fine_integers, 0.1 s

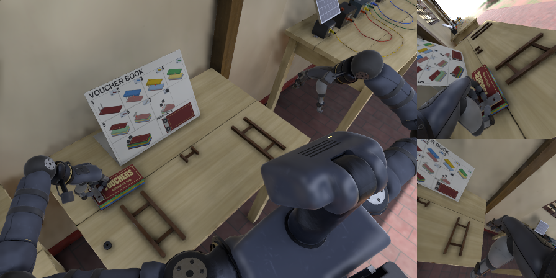R 400 -350 312, 0 0 -100, 100 0 0, 96, tips 15 -12 123, 21 106 124, 4 106 125, -13 107 122, -28 104 102. L 502 335 52, -7 2 -100, -23 97 3, 7, tips 18 -31 107, 18 -61 108, 6 -45 63, -10 -42 56, -22 -42 51. Base. Camera -34 313 928, 52 -37 -77, -47 -88 10
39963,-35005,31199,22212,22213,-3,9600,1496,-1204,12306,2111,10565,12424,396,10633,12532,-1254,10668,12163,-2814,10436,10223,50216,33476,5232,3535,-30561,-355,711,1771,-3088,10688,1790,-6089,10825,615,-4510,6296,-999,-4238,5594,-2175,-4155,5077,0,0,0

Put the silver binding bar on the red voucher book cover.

39975,-35032,31186,22213,22212,-3,9600,1492,-1200,12307,2112,10562,12425,393,10631,12533,-1256,10666,12164,-2816,10434,10224,50229,33477,5019,3539,-30572,-361,0,1750,-3465,10434,1890,-5411,10508,617,-4437,6258,-1050,-4191,5647,-2134,-4157,5065,10,0,2
